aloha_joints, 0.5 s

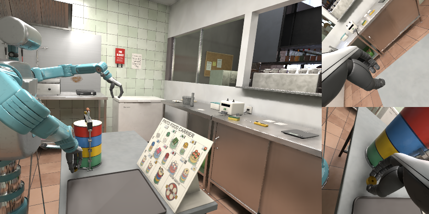R joints 73 69 -115 131 32 -28 26, 305 -193 827, 1 0 -100, 50 87 0, 20, tips 15 29 124, 24 64 125, 7 63 125. L joints 110 47 -93 92 72 -70 49, 598 250 1117, 0 0 -100, -100 0 0, 28, tips 15 -25 125, 21 -68 126, 4 -69 125. Torso joints 328. Base. Camera 273 -1104 1279, 45 88 -16, 89 -45 6
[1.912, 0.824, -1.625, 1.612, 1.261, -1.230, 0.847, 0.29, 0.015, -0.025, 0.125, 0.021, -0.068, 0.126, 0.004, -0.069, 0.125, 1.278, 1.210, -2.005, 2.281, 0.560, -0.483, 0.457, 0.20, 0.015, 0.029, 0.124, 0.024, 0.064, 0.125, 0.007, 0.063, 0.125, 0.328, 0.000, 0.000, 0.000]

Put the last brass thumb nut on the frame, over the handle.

[1.911, 0.824, -1.625, 1.612, 1.260, -1.229, 0.847, 0.30, 0.015, -0.025, 0.125, 0.021, -0.068, 0.126, 0.004, -0.069, 0.125, 1.711, 1.404, -2.007, 2.431, 1.186, -0.660, 0.118, 0.05, 0.016, 0.040, 0.121, 0.023, 0.058, 0.124, 0.006, 0.058, 0.123, 0.329, 0.000, 0.000, 0.000]
